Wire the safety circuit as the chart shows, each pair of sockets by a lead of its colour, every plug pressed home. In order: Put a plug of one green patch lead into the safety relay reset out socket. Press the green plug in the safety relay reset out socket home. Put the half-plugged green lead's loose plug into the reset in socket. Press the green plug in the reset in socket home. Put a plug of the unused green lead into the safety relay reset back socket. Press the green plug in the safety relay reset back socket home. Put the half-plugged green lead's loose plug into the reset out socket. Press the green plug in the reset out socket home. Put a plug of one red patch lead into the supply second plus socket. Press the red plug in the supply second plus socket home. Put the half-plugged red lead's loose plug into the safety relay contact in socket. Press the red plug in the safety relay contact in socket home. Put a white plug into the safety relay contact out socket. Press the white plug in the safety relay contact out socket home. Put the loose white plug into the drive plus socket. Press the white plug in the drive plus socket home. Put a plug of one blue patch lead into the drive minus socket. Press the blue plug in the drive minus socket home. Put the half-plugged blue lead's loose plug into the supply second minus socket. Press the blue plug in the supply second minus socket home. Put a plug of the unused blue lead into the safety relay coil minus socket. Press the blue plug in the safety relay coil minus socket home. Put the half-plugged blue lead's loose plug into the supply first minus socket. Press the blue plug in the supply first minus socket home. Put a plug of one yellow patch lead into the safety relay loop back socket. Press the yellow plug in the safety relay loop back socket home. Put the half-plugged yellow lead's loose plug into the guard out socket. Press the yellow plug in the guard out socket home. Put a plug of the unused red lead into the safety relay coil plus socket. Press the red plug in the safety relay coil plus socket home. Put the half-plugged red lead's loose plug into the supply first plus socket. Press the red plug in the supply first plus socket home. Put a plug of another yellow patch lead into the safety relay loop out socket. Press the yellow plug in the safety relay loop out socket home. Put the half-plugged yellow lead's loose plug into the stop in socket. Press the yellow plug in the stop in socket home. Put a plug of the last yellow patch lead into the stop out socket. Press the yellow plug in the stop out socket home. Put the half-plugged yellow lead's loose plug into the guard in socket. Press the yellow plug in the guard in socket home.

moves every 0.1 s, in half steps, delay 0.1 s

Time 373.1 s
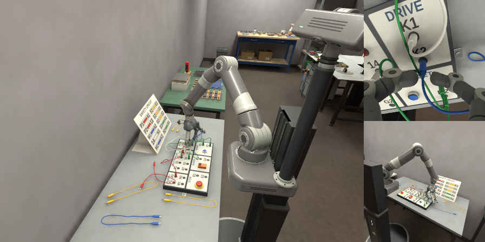C530 R526726565514599492552500585017t500478658i530624657m500519660r470623658e560579529

hold
hold
hold
Rt500504500m500496501r500501499
Rt500505500
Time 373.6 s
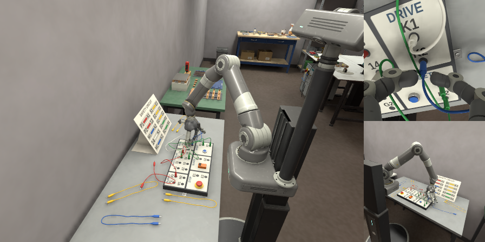C530 R526725565512599493553500585017t500478658i530624657m500519660r470623658e561578529

Rm500495500
Rt500504500m500495500r500502498
Rt500504500m500495500
Rt500504500m500495500
Rt500504500m500495500
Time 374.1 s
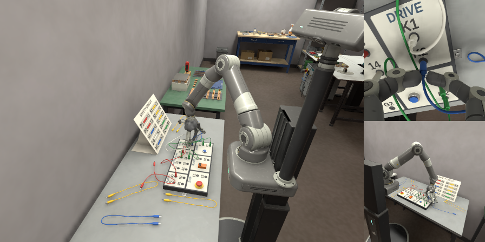C530 R526726565512599493553500585005t500484658i530624657m500512660r470622659e561578529

Rt500503497m500493496r500502498
Rt500513491i500495505m500479486r500499501
Rt500521485i500493506m500468474r500496504
R500500500t500523483i500493506m500465471r500492506
R500506500500498500500i500492506r500491507
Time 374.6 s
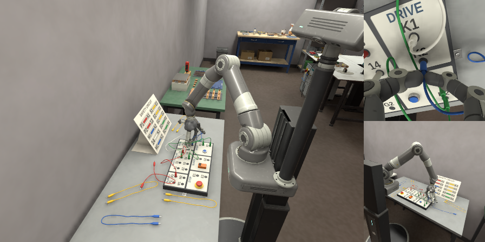C530 R526726565512599493553500585000t500486658i530619662m500510660r470619662e561578529

R500514500i500492506r500492506
R500522500t500523483i500492506r500492505
R501526498i500492505r500495503
R502530501i500493504r500495503
R502532501i500495503r500494503
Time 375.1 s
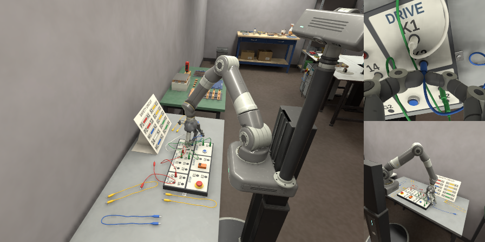C530 R526728565512599493552500585001t500487657i530606671m500511660r470607671e560580530

R502532501t500523484i500494503r500494503
hold
Ri500495502r500495502
Ri500495502r500495502
R502528501t500523485m500464473r500496502
R502516501t500516490i500505497m500474482r500505497
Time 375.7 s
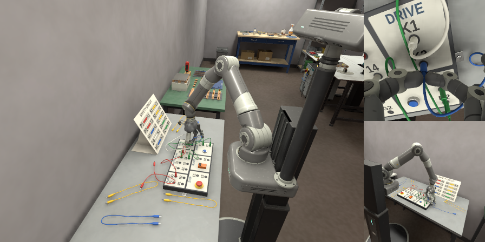C530 R526728565511599494552499585001t500486657i530598675m500511659r470598675e560580530

R503502499t500502497i500517490m500494494r500516490
R501500498500500500500t500491501i500522487m500509500r500522487e508500503
R501496498t500489502i500519487m500512501r500521486e508498501
R500466500t500489502i500512490m500514502r500512490
R501438504501502503500t500495501i500505495m500507501
